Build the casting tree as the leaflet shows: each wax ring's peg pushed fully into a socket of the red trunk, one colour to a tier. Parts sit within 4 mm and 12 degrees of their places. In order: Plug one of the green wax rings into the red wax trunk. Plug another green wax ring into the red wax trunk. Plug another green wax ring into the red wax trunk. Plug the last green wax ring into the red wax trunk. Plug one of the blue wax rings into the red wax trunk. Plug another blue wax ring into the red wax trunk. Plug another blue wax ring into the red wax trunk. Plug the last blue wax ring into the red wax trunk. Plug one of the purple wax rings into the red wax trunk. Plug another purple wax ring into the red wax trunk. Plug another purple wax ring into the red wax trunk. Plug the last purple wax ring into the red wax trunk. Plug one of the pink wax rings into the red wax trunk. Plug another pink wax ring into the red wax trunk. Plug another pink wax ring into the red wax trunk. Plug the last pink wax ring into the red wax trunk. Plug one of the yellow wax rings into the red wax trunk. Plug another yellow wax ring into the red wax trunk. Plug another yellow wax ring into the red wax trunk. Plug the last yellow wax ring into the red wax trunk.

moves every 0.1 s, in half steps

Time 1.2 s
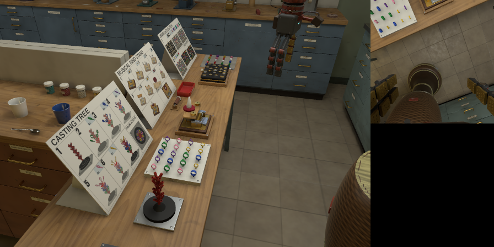C533 R579595480500600501555499583132e641485406

R502498499
B502501502
B507504507
B513508514
B520512521
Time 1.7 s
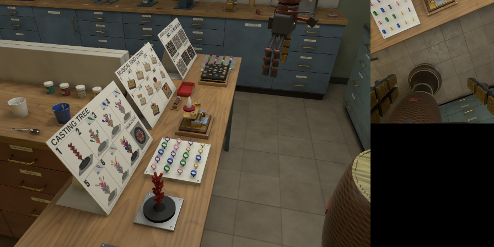C533 R573595479499600501553500585132e637485406

B527516527
B532520532
B536523537
R504494495 B539525540
B542526542
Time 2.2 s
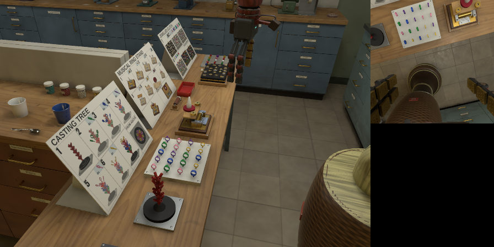C533 R541595467500600501542499591132e615485403

B542526543
B542526543
B540525541
B537523538
B533520534
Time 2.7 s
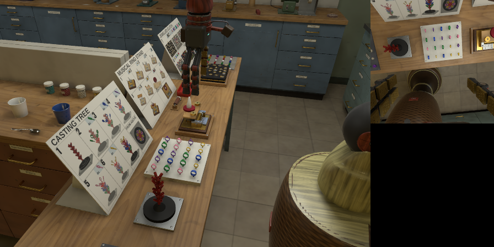C533 R506595448500600501528499596132e589485396

B528517528
B522513522
B515509515
B508505508
hold
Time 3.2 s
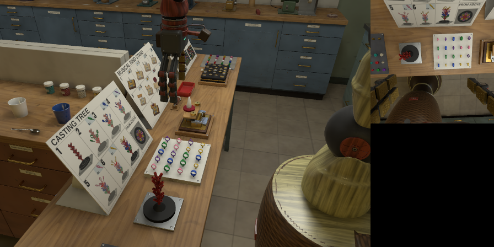C533 R493595439500600501523499597132e577485391

hold
hold
hold
hold
hold
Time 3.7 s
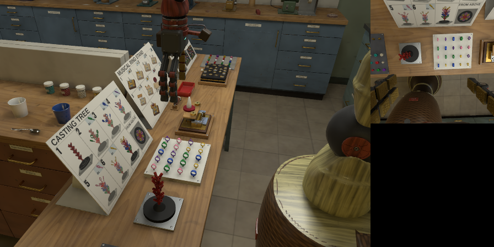C533 R493595439500600501523499597132e577485391

hold
hold
R501502502500500500460
R495510506501500502460
R486530515501500504460
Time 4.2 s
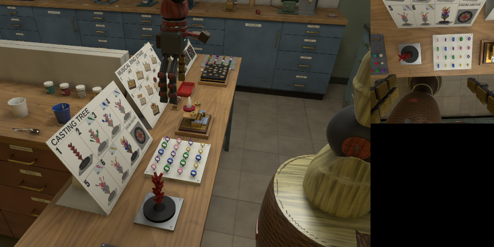C533 R492597440499600501523499597132e576485392

R476548524501500510500
R468572533505500524500
R466582538509502535460
R471576536508502531460
R476558530506500521460
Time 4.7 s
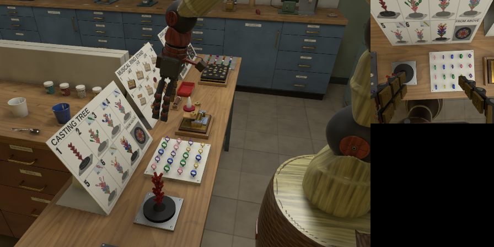C533 R484615449480598505524500597101e570488397

R481538520504500511460
R488520510502500506460
R497504503501500504460
R504498499501500502460
R504496499501500502460
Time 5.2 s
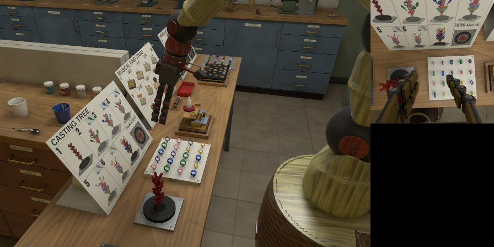C533 R481620451476597505524500597055e567490400

R502496499500500500460
hold
hold
hold
hold
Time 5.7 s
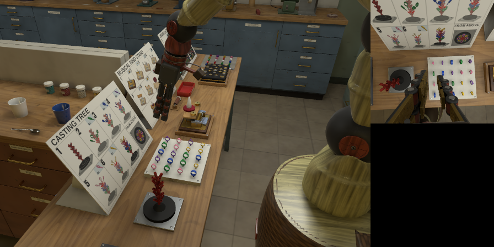C533 R481620451477597505524500597020e567490400

hold
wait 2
R503496497
R503494497
hold
hold
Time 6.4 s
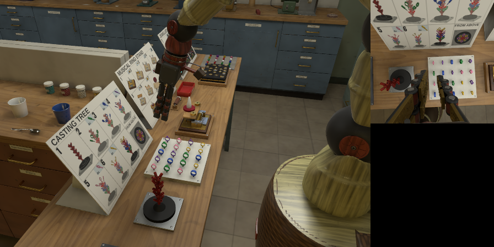C533 R481620451477597505524500597020e567490400

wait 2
R502502499
R502512499e496518501
R502526499e496532501
R504538499e496544501
R502544499e495546504
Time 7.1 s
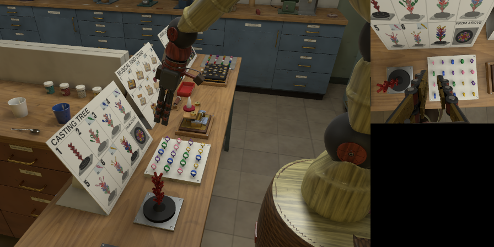C533 R481625451477597505524500597020e567495400

R502554499e489550505
R502550499e491548505
R502542499e494544502
R504538499e496544501
R504540499e494544502
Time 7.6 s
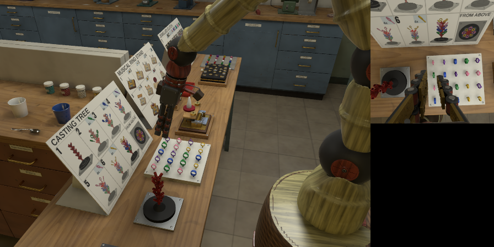C533 R481638451477597505524500597020e567507400

R502540499e494544502
R502540499e494544502
R501538497e496544501
R501540497e496544501
R502538499e496544501
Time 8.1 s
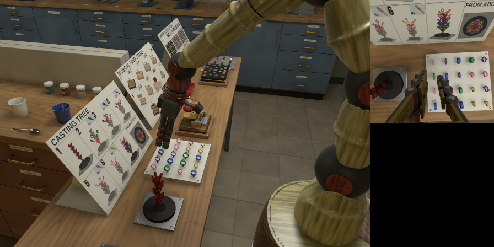C533 R481649451477597505524500597020e567518400

R502540499e494544502
R502538499e496542501
R502536499e496542501
R502538499e496542501
R502538499e496542501
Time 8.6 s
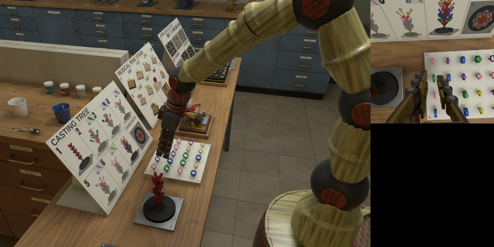C533 R481658451477597505524500597020e567529400

R502540499e494542502
R502532499e498540501
R502524499e501538497
R502510499
hold
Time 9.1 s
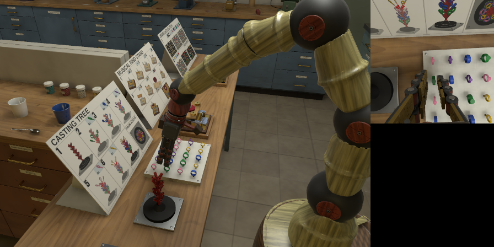C533 R482668451477597505524500597020e567538400

hold
hold
hold
hold
R503500501503500501500
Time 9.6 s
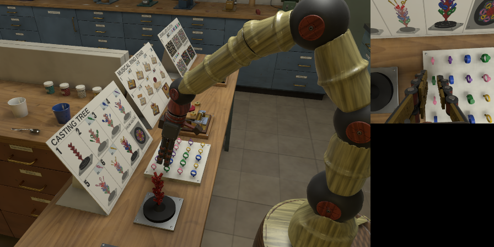C533 R481668451477597505524500597020e567538400

R503504501
R503508501
R503512501
R503516501501500502500
R503518501
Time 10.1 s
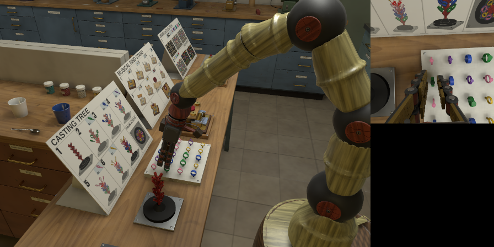C533 R482671451476597506524500597020e566539401

R503518501
R502516499
R502512499
R502506499
hold
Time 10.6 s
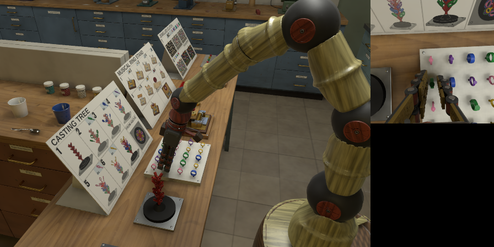C533 R482675451475597506523499597020e564540402

hold
R501498497500500500480
hold
hold
hold
hold
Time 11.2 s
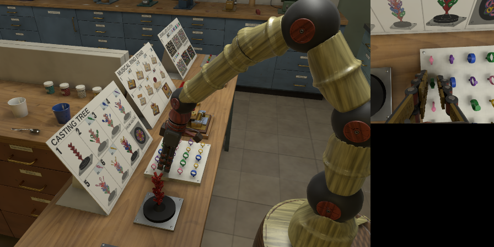C533 R482675451476597506523499597017e564540402

hold
hold
hold
hold
hold
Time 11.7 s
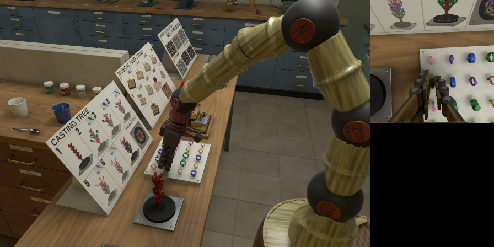C533 R482675451476597506523499597009e564540402

hold
hold
R502492499
R502484499
R504466499
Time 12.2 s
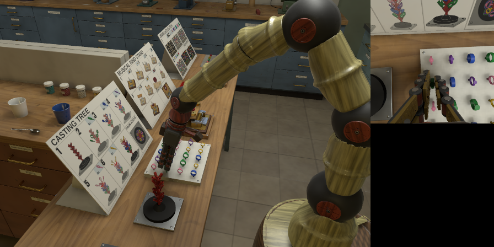C533 R482674451475597506523499597009e565540402

R506452494499504503500
R515434474493516511500
R526426454483530520500
R534432439471546530500
R536452432461556535500
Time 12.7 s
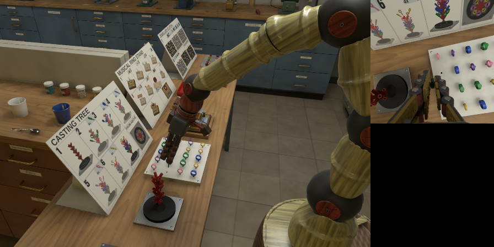C533 R486659443464593503541514590009e580534391

R533472431453562538500
R528484429449560537500
R522496422451550532500
R513508419458538526500
R500522431472524517500
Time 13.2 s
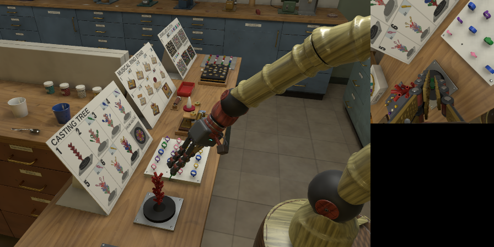C533 R492656424437577492565558549009e597536379

R490530449484512509500
R489526472492504502500
R493514490496502501500
R497504499
hold
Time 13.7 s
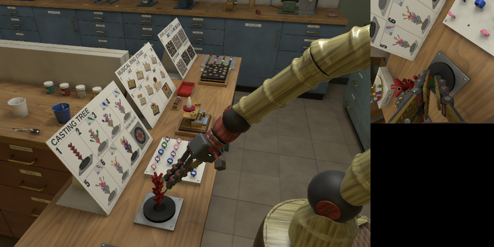C533 R490661417433574490565564540009e597539379

hold
hold
R499502498
R499504496
R499506496
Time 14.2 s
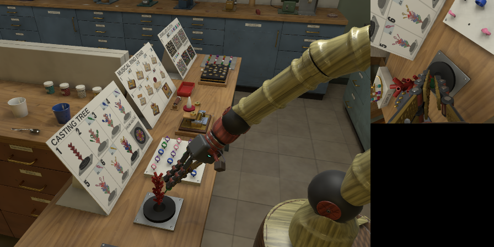C533 R490662416433574490565564540009e596539380

R497504497
R497502499
R499502498
hold
hold
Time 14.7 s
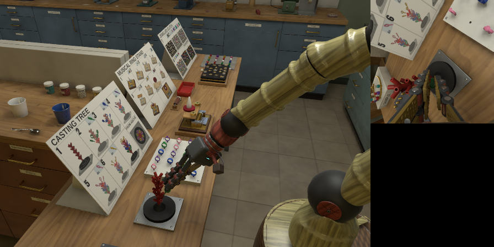C533 R489664416433574490565564540009e595539380

hold
R497502499
R495506497
R494508495
R497506497
